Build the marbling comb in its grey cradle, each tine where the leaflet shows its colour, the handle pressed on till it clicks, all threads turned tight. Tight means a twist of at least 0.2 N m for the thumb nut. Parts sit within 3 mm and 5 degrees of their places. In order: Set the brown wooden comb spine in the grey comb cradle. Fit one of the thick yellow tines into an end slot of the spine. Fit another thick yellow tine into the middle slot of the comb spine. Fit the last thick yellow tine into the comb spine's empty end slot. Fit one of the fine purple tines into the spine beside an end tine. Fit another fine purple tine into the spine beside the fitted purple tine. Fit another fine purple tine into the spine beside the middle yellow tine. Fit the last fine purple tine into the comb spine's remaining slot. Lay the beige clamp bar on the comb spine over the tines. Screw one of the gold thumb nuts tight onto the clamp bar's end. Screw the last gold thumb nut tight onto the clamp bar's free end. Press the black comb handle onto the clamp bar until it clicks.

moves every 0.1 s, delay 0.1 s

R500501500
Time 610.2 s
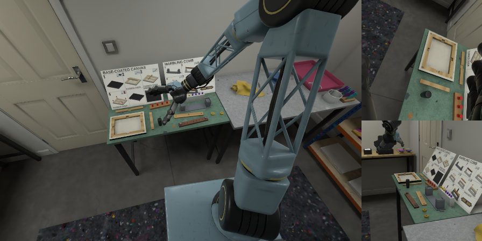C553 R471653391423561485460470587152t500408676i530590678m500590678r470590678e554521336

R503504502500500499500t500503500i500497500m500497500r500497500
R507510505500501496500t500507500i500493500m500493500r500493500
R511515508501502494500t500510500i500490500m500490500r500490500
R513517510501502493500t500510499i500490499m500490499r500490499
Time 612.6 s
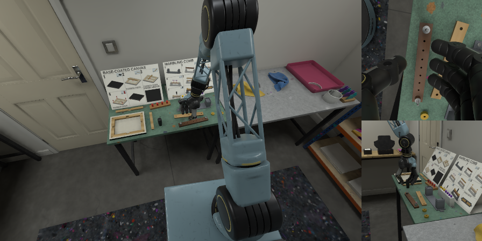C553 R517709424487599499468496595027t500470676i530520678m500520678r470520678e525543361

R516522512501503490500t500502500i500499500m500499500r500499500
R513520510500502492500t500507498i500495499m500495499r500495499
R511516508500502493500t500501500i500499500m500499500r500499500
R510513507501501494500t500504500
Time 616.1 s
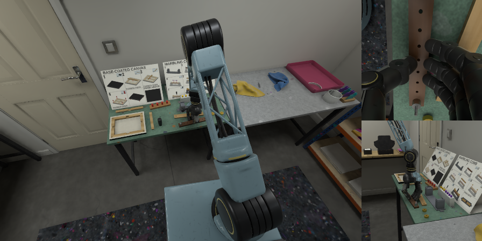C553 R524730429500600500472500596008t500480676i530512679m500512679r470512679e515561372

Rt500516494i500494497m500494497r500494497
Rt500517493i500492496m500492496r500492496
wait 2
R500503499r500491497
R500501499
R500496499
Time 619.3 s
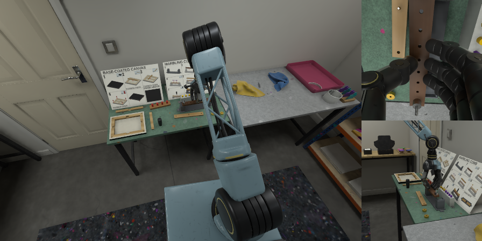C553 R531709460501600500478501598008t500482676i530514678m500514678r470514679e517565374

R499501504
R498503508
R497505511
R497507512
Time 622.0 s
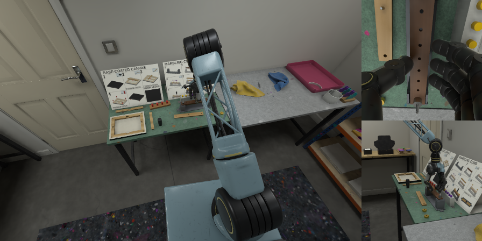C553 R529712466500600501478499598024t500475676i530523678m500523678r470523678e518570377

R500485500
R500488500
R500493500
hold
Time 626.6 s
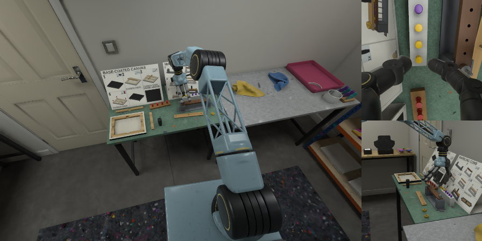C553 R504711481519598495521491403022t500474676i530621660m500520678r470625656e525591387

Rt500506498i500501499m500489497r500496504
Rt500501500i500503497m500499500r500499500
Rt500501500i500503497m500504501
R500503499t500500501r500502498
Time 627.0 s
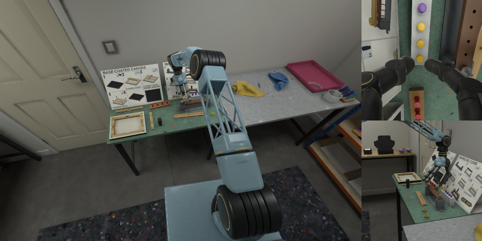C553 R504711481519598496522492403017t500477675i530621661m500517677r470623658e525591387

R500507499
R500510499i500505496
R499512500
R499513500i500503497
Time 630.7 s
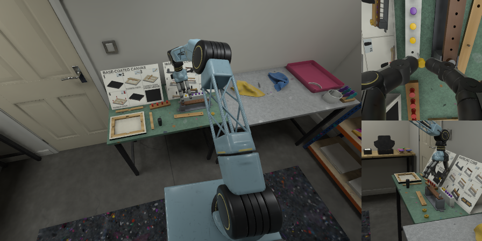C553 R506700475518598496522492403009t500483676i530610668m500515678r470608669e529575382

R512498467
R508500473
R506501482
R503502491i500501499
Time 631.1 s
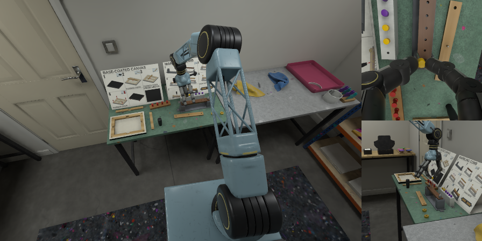C553 R510699462518598496522492403009t500483676i530611668m500515678r470610668e530564377

R501502497
hold
Ri500499500
hold
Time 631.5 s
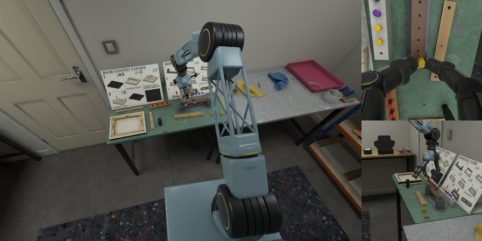C553 R511699461518598496522492403009t500483676i530610668m500515678r470610668e531564376

R500502500499500500500
R501503501
R502504502498500500500
R502505501
R501506500
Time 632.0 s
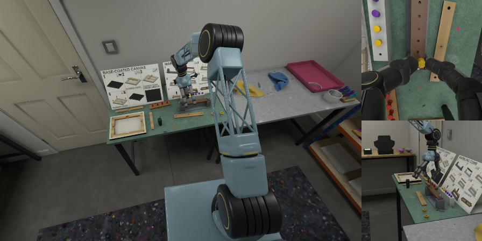C553 R511700462519598494522490403009t500483676i530610668m500515678r470610668e531566378

R500507500
R500510500
R500514500
R500517500
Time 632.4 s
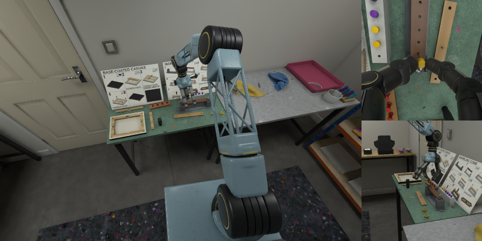C553 R511703462519598493522489403009t500483676i530610668m500515678r470610668e531569379

R500520500
R500521500
R500520500
R500515500
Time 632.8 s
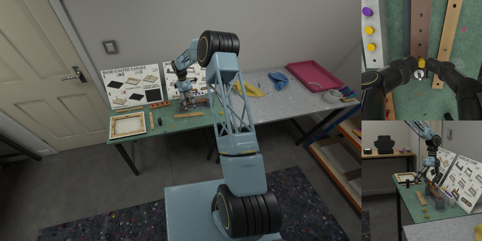C553 R511711462519598493522489403009t500483676i530610668m500515678r470610668e530573381

R501510499
R501505500
R500502500
hold
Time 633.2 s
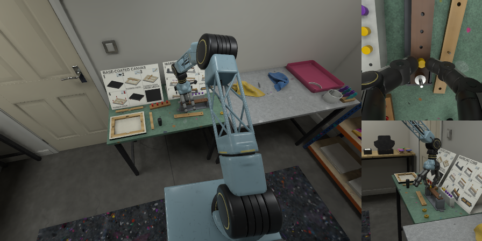C553 R511714462519598493522489403008t500483675i530610668m500515678r470610668e530575382

hold
Rt500502500m500497500
Rt500500501m500499500
Rt500499500m500501500
hold
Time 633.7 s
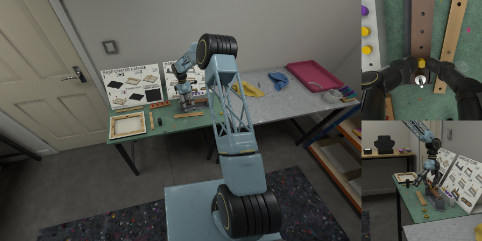C553 R511714462519598494522490403010t500483676i530610668m500516679r470610668e530575382

Rt500498499m500501499
Rm500501500
Rt500494500m500504499
Rt500493501m500504500
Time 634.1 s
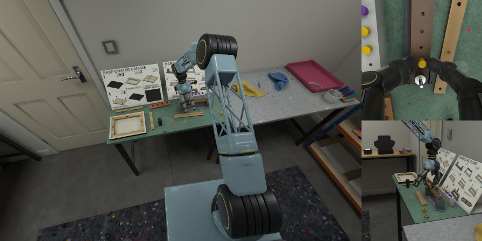C553 R511715462519598494522489403013t500481675i530610668m500518678r470610668e530575382

Rt500493501m500503500
hold
R501498501t500499500
R500491502t500502500i500507496r500506496
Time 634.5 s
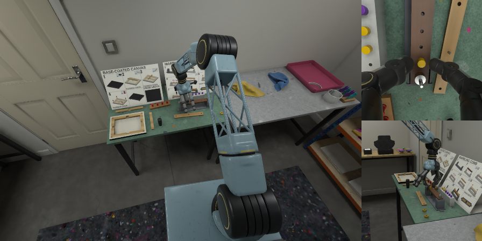C553 R511715461519598493522489403022t500475676i530610668m500521678r470610668e530575382

R500486508t500502500i500510493r500510493
R499486519i500511492r500511492
R499493531i500508494r500509493
R499501541501500499500i500505495
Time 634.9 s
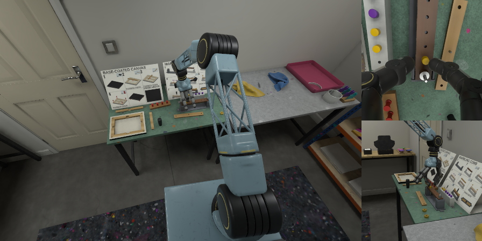C553 R511709467518598493522489403020t500477676i530621661m500521678r470620661e530578383

R499506539i500502498r500503497
R498509530i500503497
R499509518
hold
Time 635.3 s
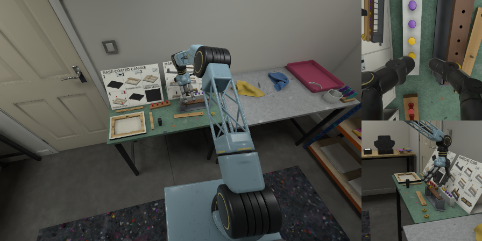C553 R511711482519598494521489403020t500477676i530622660m500521678r470624657e528592388

hold
R500500500i500504496
hold
R500503500
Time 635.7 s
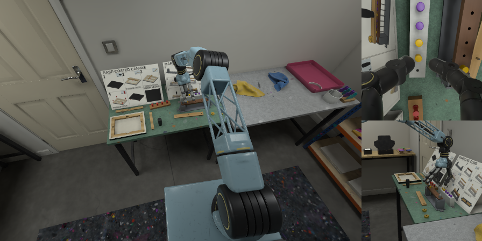C553 R511711483519598494522490403020t500477676i530622659m500521678r470624657e528592388

R500506500501500500500
R500510500i500503498
R500512500501499501500
R500512500
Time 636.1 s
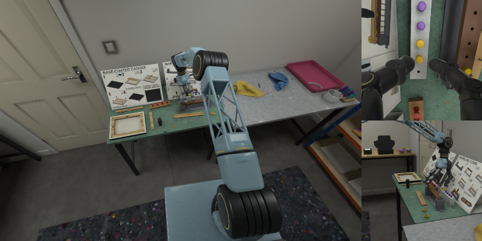C553 R511714483519598495522491403020t500477676i530623658m500521678r470624657e528594388

R500510500
R500509500
R500507500
hold
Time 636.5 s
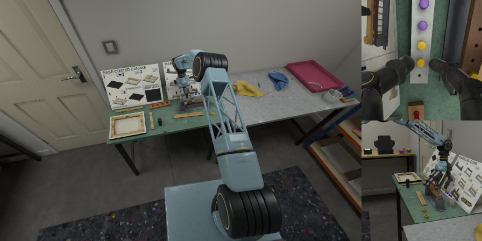C553 R511718483519598496523492403020t500477676i530625657m500521678r470624657e528596389

R500502500
Rt500501500m500498500
Rt500504500m500495500
Rt500504500
Rt500504500m500495500
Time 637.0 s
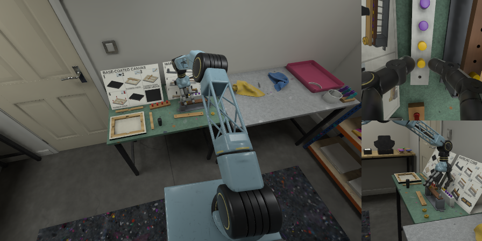C553 R510718483519598496523492403016t500478676i530625657m500518678r470624657e528596389

Rt500505500m500495500
Rt500505500m500499500
Rt500506500
Rt500506500m500500499
Rt500507499
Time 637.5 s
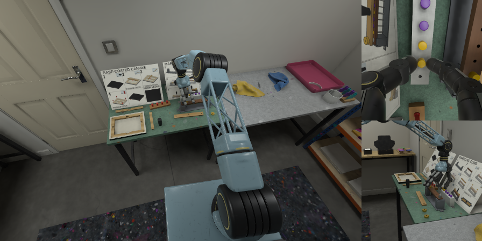C553 R510718483519598496523492403011t500483677i530625657m500517679r470624657e528595389

Rt500507499
Rt500502499m500495498
Rt500504498i500495504m500490497r500495504
Rt500504498i500493506r500493506
Rt500505498i500493506r500492506
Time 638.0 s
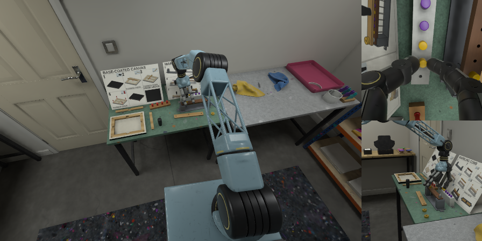C553 R510718483519598496523492403009t500484676i530622659m500517678r470622659e528595389

Ri500492506r500492506
Ri500492506r500492506
Ri500492506r500492505
Ri500492505r500492505
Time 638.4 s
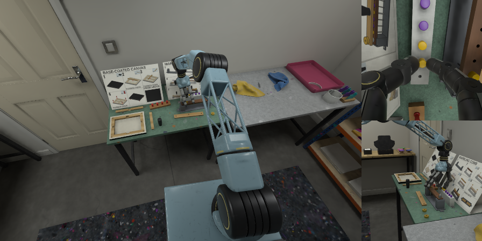C553 R510718483519598496523492403009t500484676i530613666m500517679r470613666e528595389

R501500499i500492505r500492505
R501495499
R500486500i500494504r500494504
R500477500
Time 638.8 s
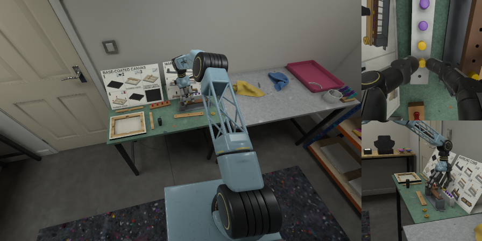C553 R511717483519598496523492403008t500484676i530605671m500515678r470604671e529594388

R501470499t500504498i500498501m500495498r500499501
R503469498i500503498r500503498
R509472493i500506496r500506496
R517479487i500506496r500506496
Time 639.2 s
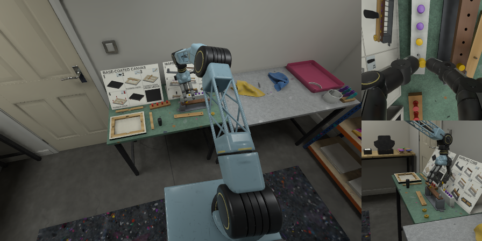C553 R512703481519598496523492403008t500484676i530604672m500516679r470604672e531584386

R526486480i500505497r500505497
R532493474
R531498472e527469487
R524500474e524475489
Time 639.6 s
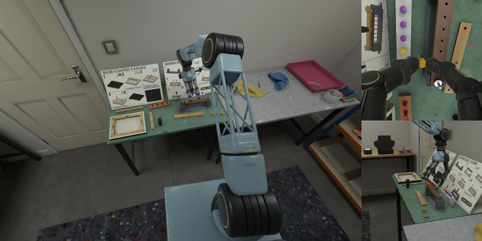C553 R523699473519598497523492403008t500484676i530609669m500516679r470609669e540570380

R515501481
R507502487
R502502493
hold
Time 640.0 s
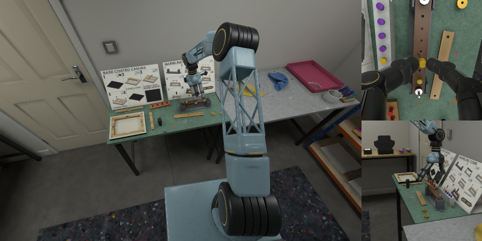C553 R528699465519598496523492403008t500484676i530609669m500516679r470609669e544565378

Ri500501499r500501499
R500501500
hold
R501502501
R501503502499500499500
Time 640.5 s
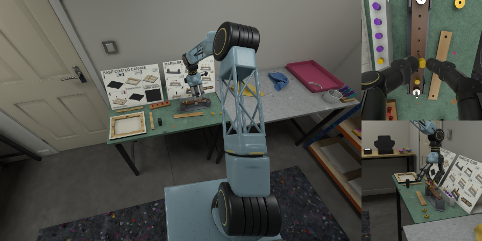C553 R528699465519598496523492403008t500484676i530610668m500516679r470610668e543565378

R501505502
R500506501499500500500
R501507500
R501509500
